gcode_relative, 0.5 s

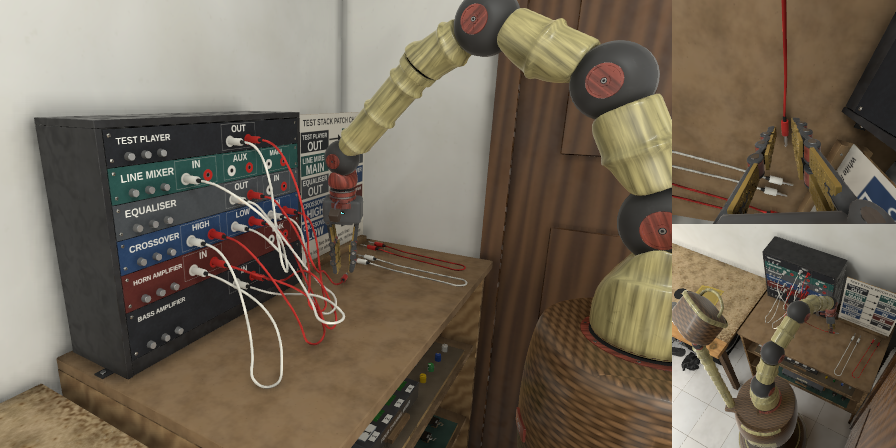R 577 -359 53, 0 -14 -99, 100 -2 0, 25. Base. Camera 396 724 461, 18 -95 -27, -98 -18 0

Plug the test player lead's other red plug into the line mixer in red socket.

G91 G1 X0.4 Y2.3 Z-27.3 A0.7 B-0.1 C0.0 S24.7
